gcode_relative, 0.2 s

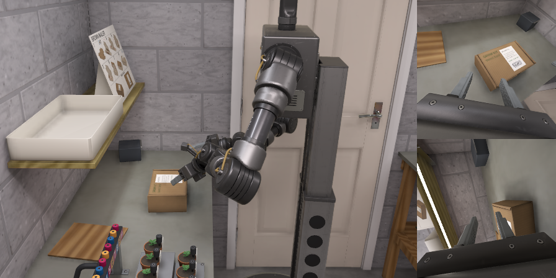R 402 -131 158, 95 -1 -30, -30 -5 -95, 40. L 410 156 176, 63 -38 -67, -51 -86 1, 60. Camera 141 1475 871, 11 -92 -37, -99 -13 1

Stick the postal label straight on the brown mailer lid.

T1 G91 G1 X0.0 Y-0.1 Z0.0
T2 G91 G1 X-0.7 Y1.9 Z1.0 A0.1 B-0.2 C0.2 S59.9
